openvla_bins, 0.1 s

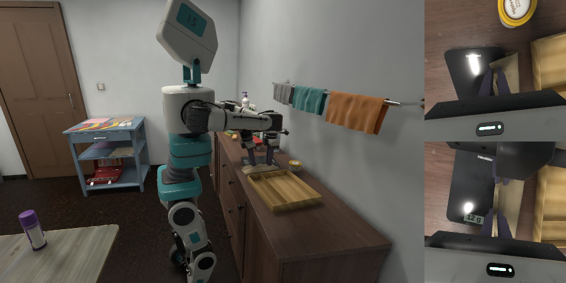R 250 133 1219, 27 88 39, 13 36 -92, 12. L 347 131 1228, 1 93 36, 13 36 -93, 12. Base. Camera 588, -2 -94 -35

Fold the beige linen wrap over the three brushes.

128 128 128 128 128 128 24 128 128 128 128 128 128 24 128 128 128
